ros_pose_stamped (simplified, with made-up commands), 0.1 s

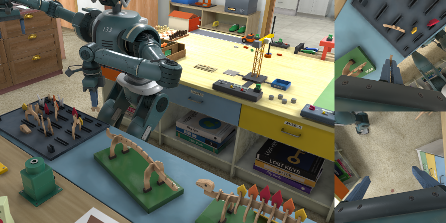R 367 -480 279, -1 0 -100, 100 2 -1, 110. L 332 269 161, 0 0 -100, -72 -69 0, 4. Base. Camera 875 1272 745, -60 -64 -49, -74 67 3
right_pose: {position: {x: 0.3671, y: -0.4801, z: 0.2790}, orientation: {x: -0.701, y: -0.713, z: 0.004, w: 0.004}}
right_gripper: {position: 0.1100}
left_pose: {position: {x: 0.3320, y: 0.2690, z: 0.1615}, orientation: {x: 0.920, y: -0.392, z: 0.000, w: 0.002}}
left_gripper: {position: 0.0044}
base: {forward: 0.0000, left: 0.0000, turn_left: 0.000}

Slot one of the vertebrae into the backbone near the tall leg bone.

right_pose: {position: {x: 0.3672, y: -0.4800, z: 0.2792}, orientation: {x: -0.701, y: -0.713, z: 0.005, w: 0.003}}
left_pose: {position: {x: 0.3356, y: 0.3251, z: 0.1675}, orientation: {x: 0.938, y: -0.348, z: 0.000, w: 0.002}}
left_gripper: {position: 0.0000}
